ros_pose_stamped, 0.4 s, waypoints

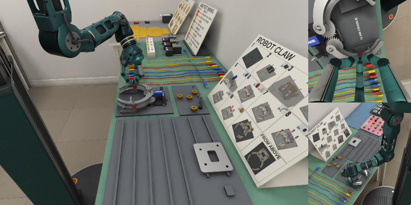R 323 68 58, 0 1 -100, -26 97 0, 8, tips 0 -11 151, 12 7 152, -10 6 151. Base. Camera 17 -581 446, 43 69 -58, 84 -54 -2
pose: {position: {x: 0.3226, y: 0.0676, z: 0.0582}, orientation: {x: -0.129, y: 0.992, z: 0.002, w: 0.002}}
gripper: {position: 0.0079}
thumb: {thumb_x: 0.0000, thumb_y: -0.0113, thumb_z: 0.1510}
index: {index_x: 0.0116, index_y: 0.0067, index_z: 0.1516}
middle: {middle_x: -0.0105, middle_y: 0.0061, middle_z: 0.1508}
base: {forward: 0.0000, left: 0.0000, turn_left: 0.000}

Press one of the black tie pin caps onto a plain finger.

pose: {position: {x: 0.3220, y: 0.0672, z: 0.0593}, orientation: {x: -0.130, y: 0.992, z: 0.002, w: 0.000}}
gripper: {position: 0.0189}
thumb: {thumb_x: 0.0000, thumb_y: 0.0105, thumb_z: 0.1373}
index: {index_x: -0.0194, index_y: -0.0108, index_z: 0.1257}
middle: {middle_x: 0.0185, middle_y: -0.0090, middle_z: 0.1289}
